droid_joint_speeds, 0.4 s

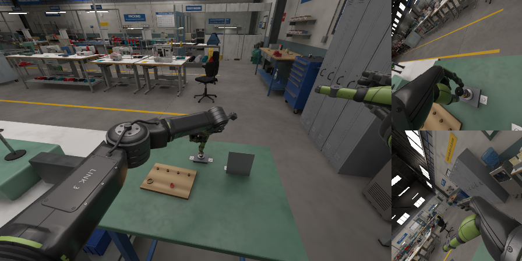R joints 80 54 -48 141 18 -91 149, 478 -188 448, 84 55 2, 54 -83 11, 96, tips 15 -12 123, 21 106 124, 4 106 125, -13 107 122, -28 104 102. L joints 91 9 -98 50 -121 85 -89, 671 136 82, -2 1 -100, -68 -73 0, 4, tips 1 -33 125, 29 -58 126, 7 -45 69, -10 -41 62, -21 -40 56. Torso joints 448. Base. Camera 110 20 538, 81 21 -54, 25 -97 0

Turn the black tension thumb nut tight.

[0.00, 0.00, 0.00, 0.00, 0.00, 0.00, 0.00, 0.00, 0.000, 0.000, 0.000, 0.000, 0.000, 0.000, 0.000, 0.000, 0.000, 0.000, 0.000, 0.000, 0.000, 0.000, 0.000, 0.00, 0.00, 0.00, 0.00, 0.00, 0.00, 0.00, 0.83, 0.035, 0.021, -0.001, -0.031, -0.020, -0.002, 0.000, 0.000, 0.000, 0.000, 0.000, 0.000, 0.000, 0.000, 0.000, 0.000, 0.000, 0.000, 0.000]
